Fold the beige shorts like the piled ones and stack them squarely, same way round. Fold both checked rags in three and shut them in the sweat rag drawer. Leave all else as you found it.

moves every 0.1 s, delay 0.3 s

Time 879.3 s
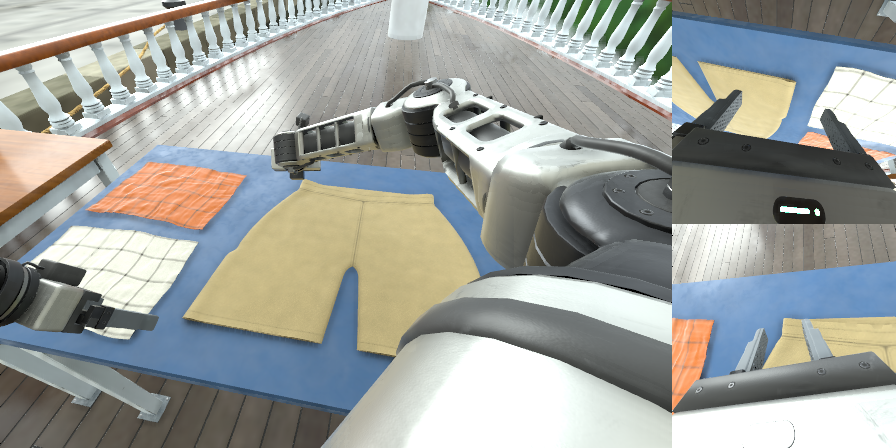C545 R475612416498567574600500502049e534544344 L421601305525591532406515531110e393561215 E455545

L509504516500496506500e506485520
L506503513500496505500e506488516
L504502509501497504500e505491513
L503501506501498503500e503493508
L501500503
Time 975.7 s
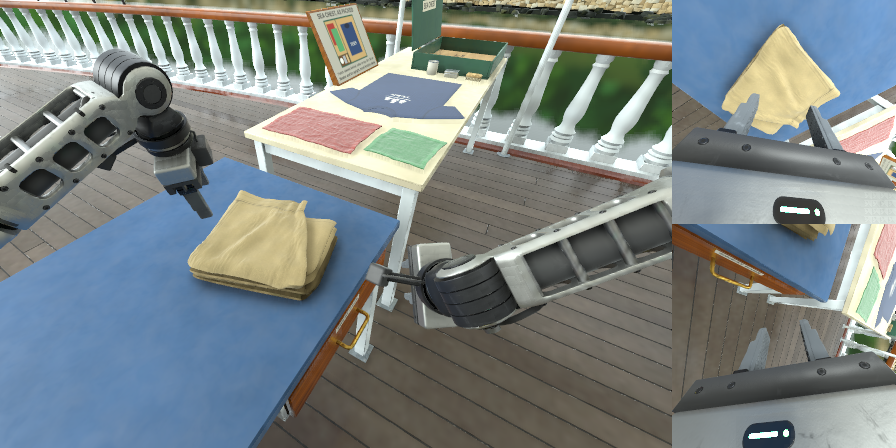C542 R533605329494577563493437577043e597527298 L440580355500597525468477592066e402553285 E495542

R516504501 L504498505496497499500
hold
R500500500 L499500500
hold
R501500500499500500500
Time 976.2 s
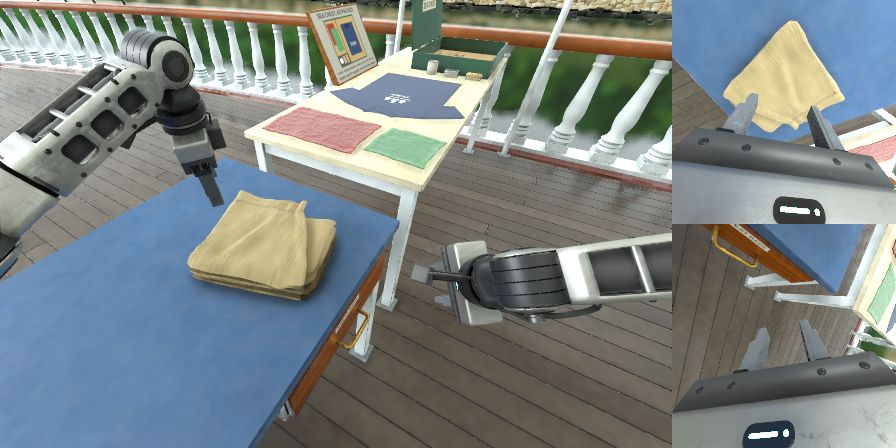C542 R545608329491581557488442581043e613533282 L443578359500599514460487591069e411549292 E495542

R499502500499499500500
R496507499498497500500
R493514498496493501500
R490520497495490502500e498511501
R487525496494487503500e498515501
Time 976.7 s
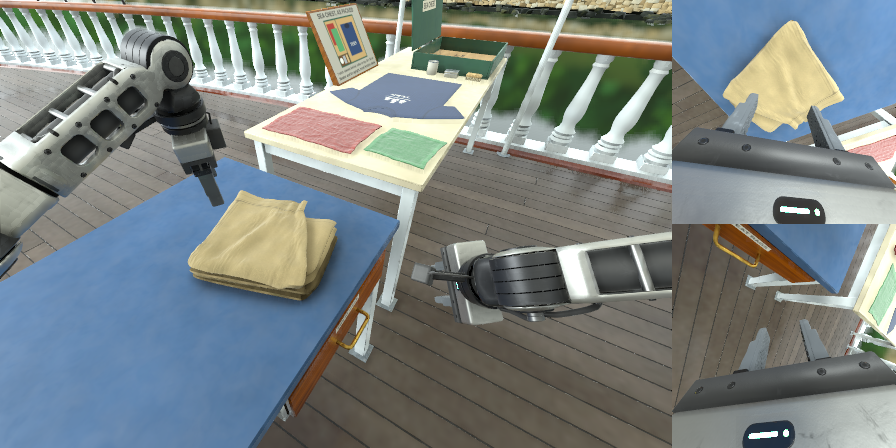C542 R544609329490582556487443581043e613533282 L443578359500599514460487591069e411549292 E495542

R484530495493484504500e498515502
R482532494494482506500e495517503
R480533493496481508500e495520502
R480533493498480511500e496521500
R481532494501480512500e495524499
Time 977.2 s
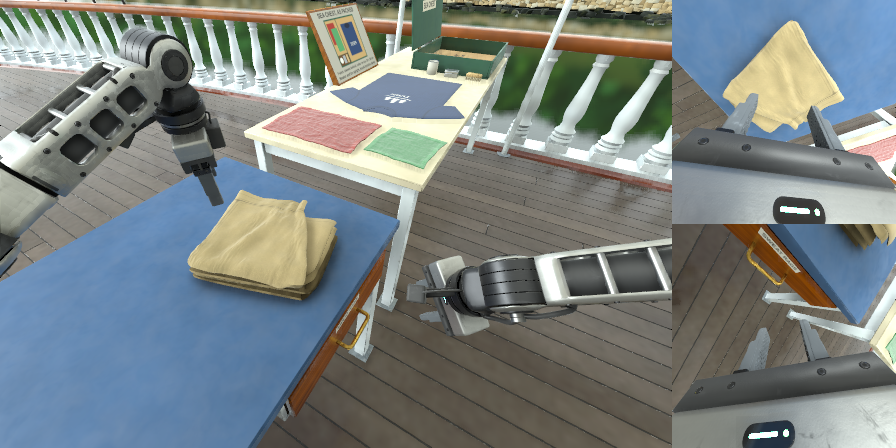C542 R537622327474587543470451582043e612538283 L443577359500599514460487591069e411549292 E495542

R484530495504482513500e496524497
R487527496507485514500e496525495
R490523498511487514500e496524494
R494520499514489513500e496524492
R500518500515492511500e497523490
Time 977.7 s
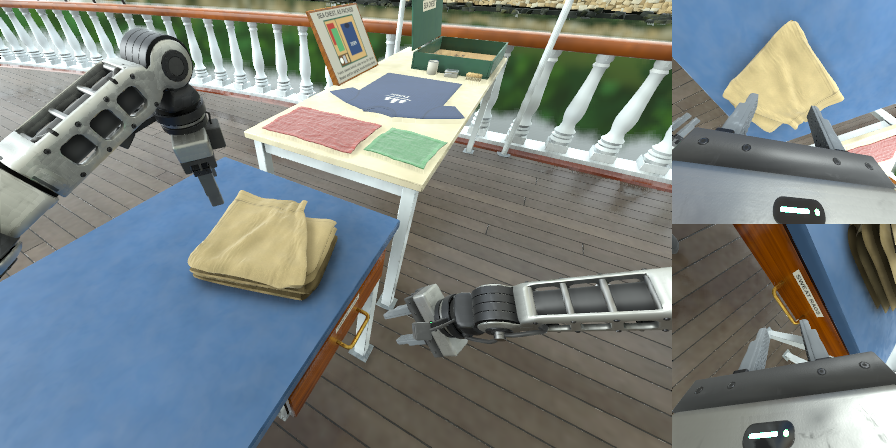C542 R527640323444577529454442567043e609550283 L443578359500599514460487591069e411549292 E495542

R504515502516496509500e497522490
R507513501517498508500e497519490
R509510501516499506500
R510508501514500503500
R509506501511501502500
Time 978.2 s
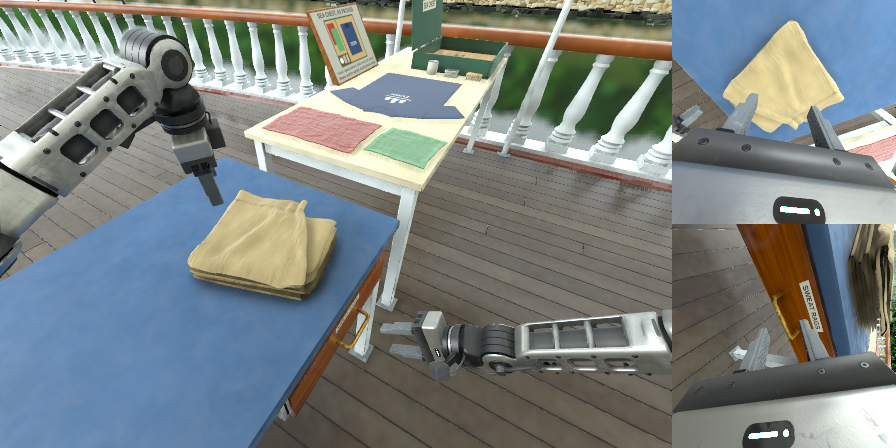C542 R526650323425554537461418541043e607563279 L443577359500599514460487591069e411548292 E495542

R507505500508501501500e498507496
R504503500505500500500
R502501500502500500500
hold
hold
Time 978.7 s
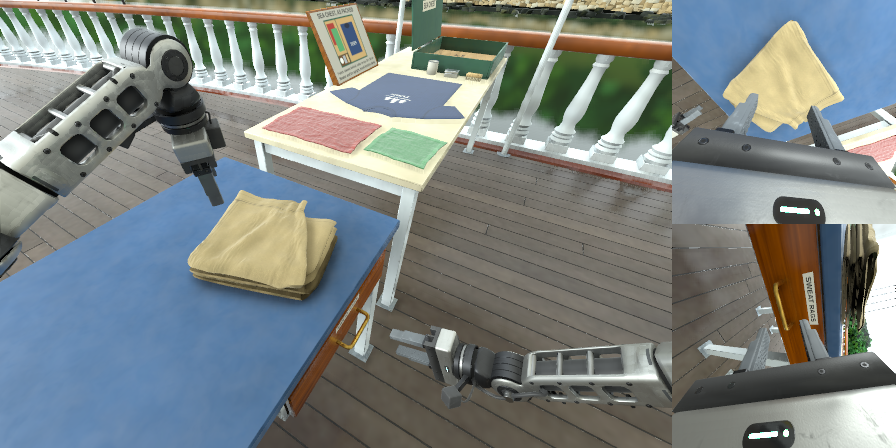C542 R531654324422541547465409522043e606570275 L443577359500599514460487591069e411549292 E495542

R491505506
R482511511500500500497
R479514513
R482513512500500500497
R483511511
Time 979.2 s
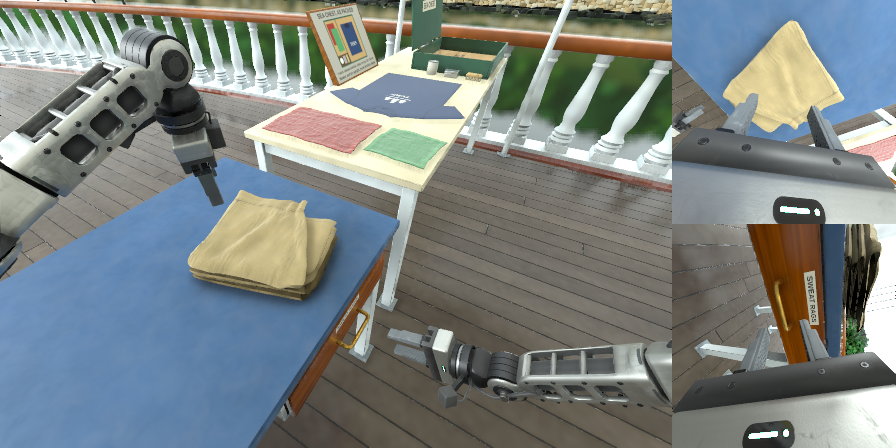C542 R529655325422540548465409521043e604572275 L443577359500599514460487591069e411549292 E495542

R484510510
R485509509
R486508508
R486508508
R486507509
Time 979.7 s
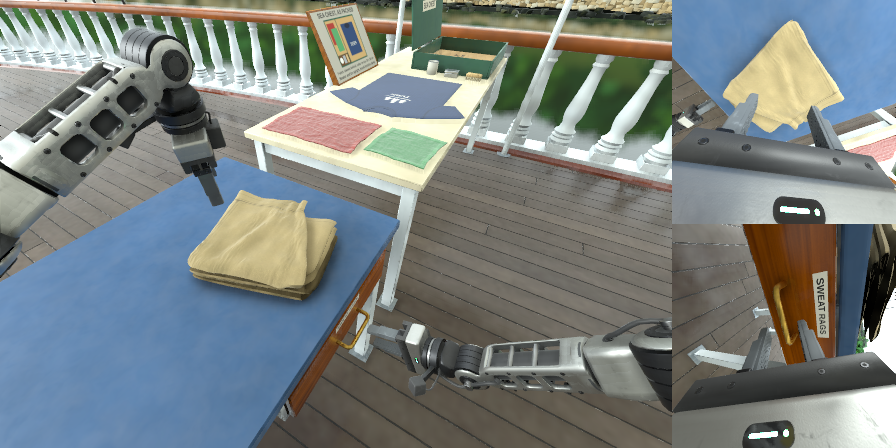C542 R519662332422540548466408521038e593579280 L443577359500599514460487591069e411549292 E495542

R487506508
R489505507
R492504505
R495503503
hold
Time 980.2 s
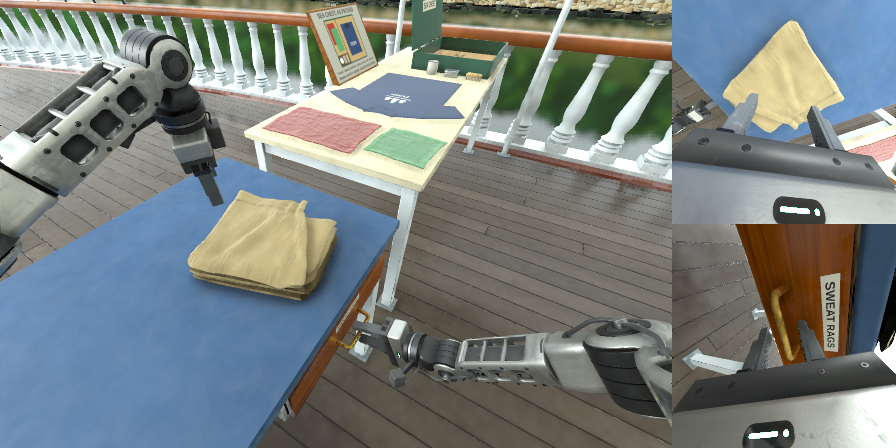C542 R511666336422540548465409521038e584583283 L443577359500599514460487591069e411549292 E495542

hold
R501500501499500500462
hold
hold
R499499500
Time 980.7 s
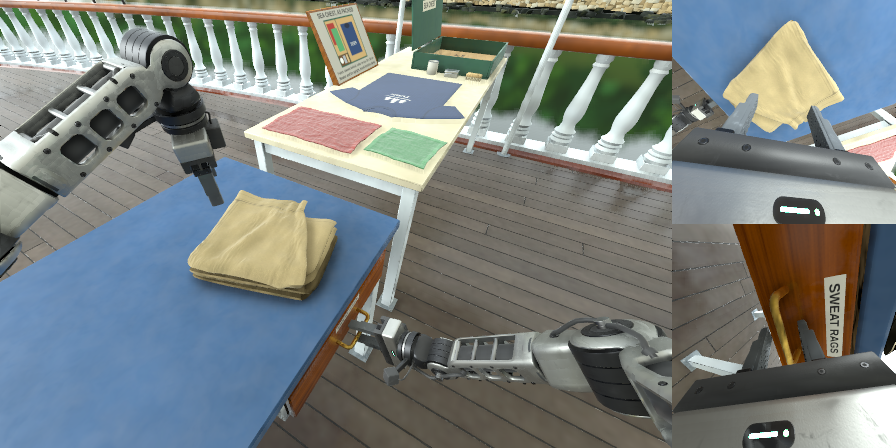C542 R509667337422540548465409521038e581584284 L443577359500599514460487591069e411549292 E495542

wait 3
R501499499
R503499497
R506499496
R509499494
R511499492
R513499491
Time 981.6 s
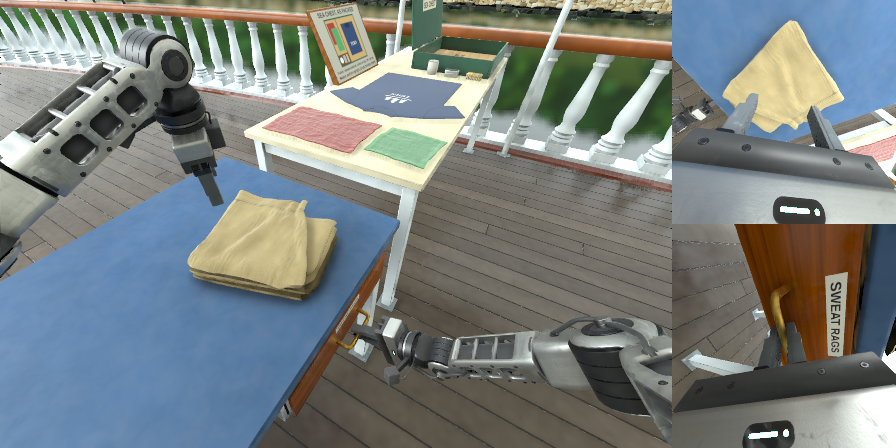C542 R510667337422541547465409521009e581584283 L443578359500599514460487591069e411549292 E495542

R513499491
R513499491
R514499490
R516499489
R517499488
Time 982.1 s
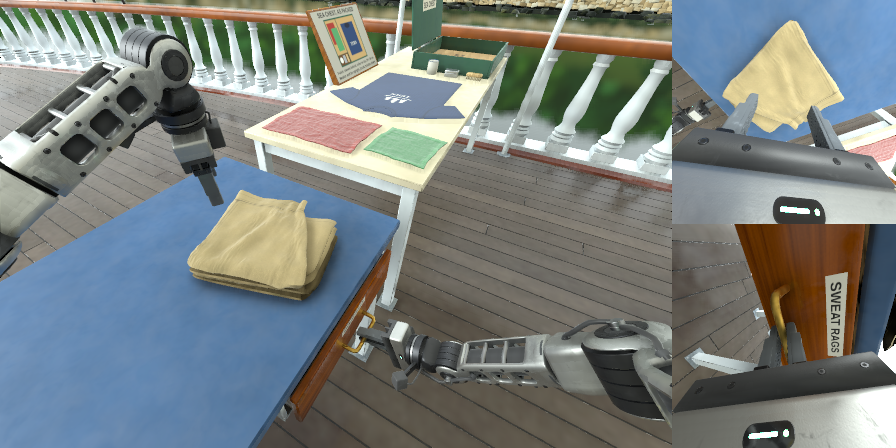C542 R514667335422541547465409521009e584583282 L443577359500599514460487591069e411548292 E495542

R518499488
R518499487
R520499486
R521499485
R522499484
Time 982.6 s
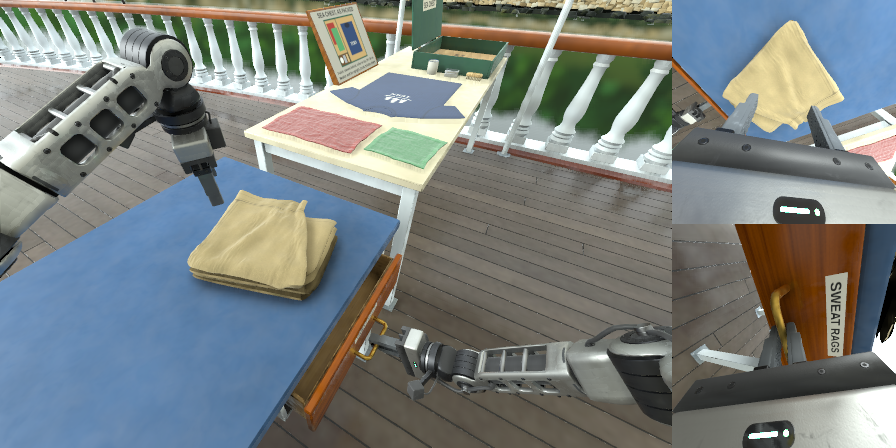C542 R521667330422541547465409521009e590582280 L443578359500599514460487591069e411549292 E495542

R523499483
R524499483
R525499482
R526499481
R527500480
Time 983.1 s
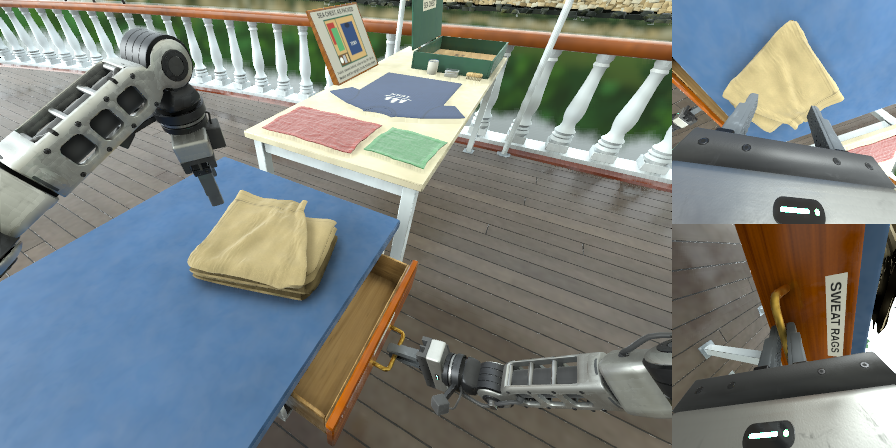C542 R531667324422541547465409521009e596579276 L443578359500599514460487591069e411549292 E495542

R526500481
R518500486
hold
hold
hold
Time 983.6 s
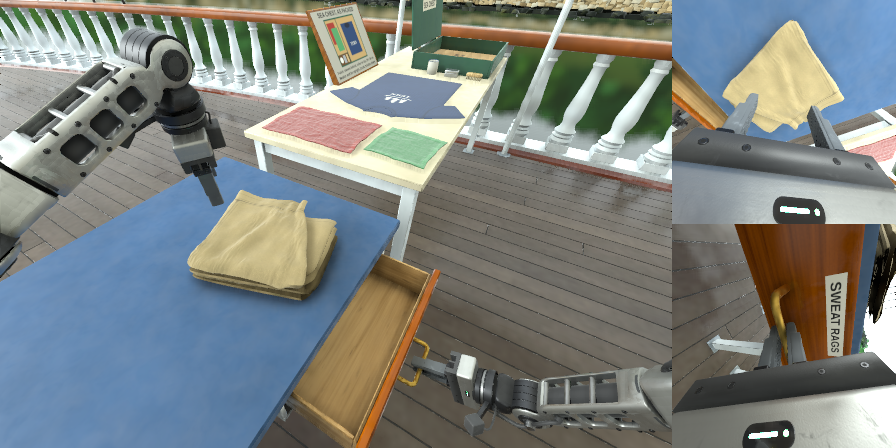C542 R544667317422541547465409521009e603577272 L443578359500599514460487591069e411549292 E495542

E491507
E469528
E442552
R503500495 E426567
E432561
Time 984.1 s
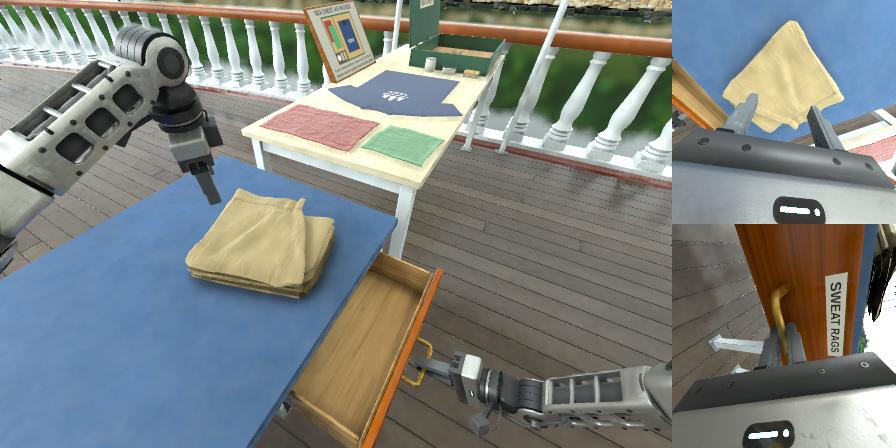C543 R543667317421541546465409520009e602576273 L440577358500599514458487590069e409548290 E494543

E456539
hold
hold
hold
hold
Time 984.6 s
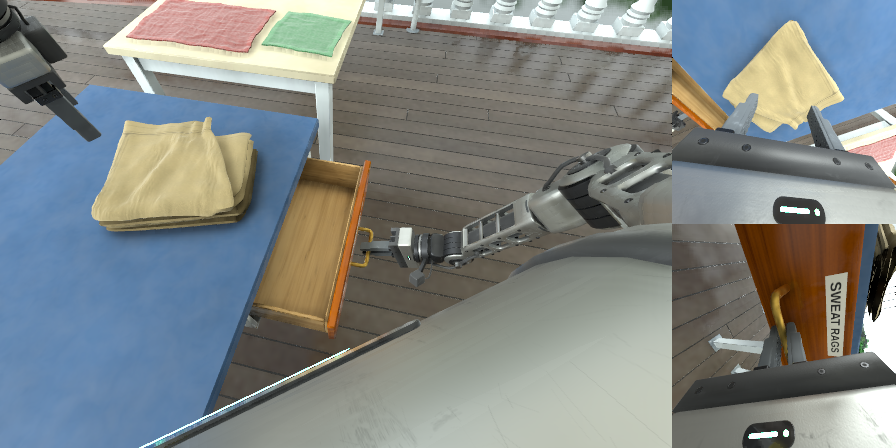C559 R514661330411541519460409508009e584571307 L403572337495599513432487572069e395543263 E476559

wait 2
R509500495
R515500494
R518500493
R518500493
R517500493499501500500
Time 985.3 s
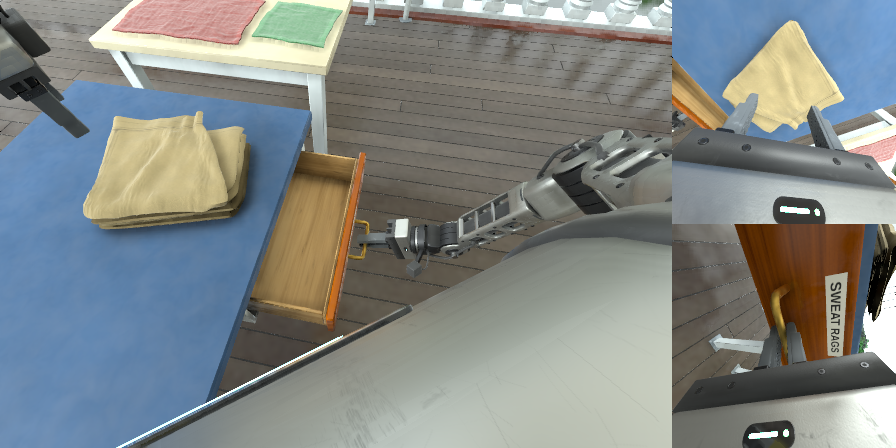C560 R514661330410541518460409508009e583571308 L402572336495599513431487571069e395543262 E475560

R517500493
R517500493
R518500492
R518500492
R518500492
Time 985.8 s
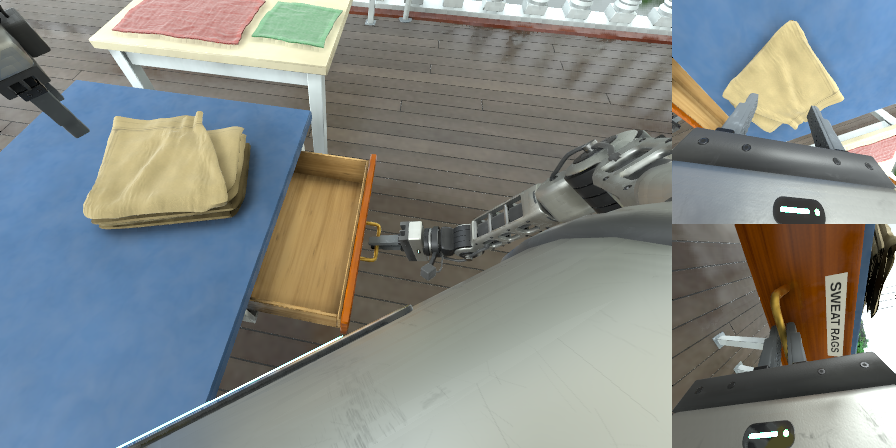C560 R521661329410541518460409507009e586569307 L402572336495599513431487571069e395543262 E475560

R517500492
R517500492
R517500492
R517500492
R512500493
